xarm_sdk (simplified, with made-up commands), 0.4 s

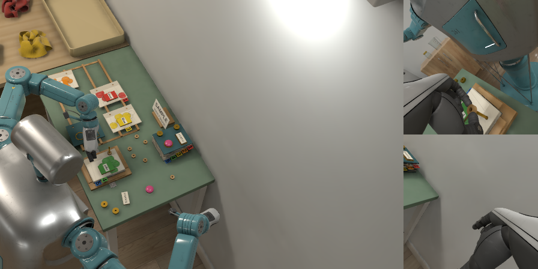R 468 -413 175, 0 0 -100, 100 -9 0, 72, tips 15 -12 123, 16 106 124, 6 44 74. L 380 130 72, 0 0 -100, 49 87 0, 5, tips 17 -32 106, 18 -61 107, 6 -43 70. Base. Camera -115 -720 1665, 47 33 -82, 70 -70 12
right.set_servo_cartesian([467.5, -413.0, 174.8, 179.8, -0.2, 85.1])
right.set_gripper_position(636)
right.move_thumb(15.1, -12.3, 123.0)
right.move_index(15.5, 105.5, 123.8)
right.move_middle(6.1, 43.6, 74.3)
left.set_servo_cartesian([379.7, 130.4, 72.3, -179.9, -0.1, 150.6])
left.set_gripper_position(43)
left.move_thumb(17.3, -32.2, 105.9)
left.move_index(18.0, -60.9, 107.4)
left.move_middle(5.9, -43.2, 69.6)
base.move(0.0, 0.0, 0.0)

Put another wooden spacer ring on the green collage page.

right.set_servo_cartesian([467.5, -413.0, 175.0, 179.8, -0.2, 85.1])
right.set_gripper_position(633)
right.move_thumb(15.0, -12.0, 123.1)
right.move_index(15.7, 105.6, 124.2)
right.move_middle(6.2, 43.6, 74.1)
left.set_servo_cartesian([379.5, 130.4, 32.9, -179.9, -0.1, 150.6])
left.set_gripper_position(30)
left.move_thumb(17.3, -32.6, 105.8)
left.move_index(18.0, -59.0, 106.6)
left.move_middle(5.8, -43.2, 69.5)
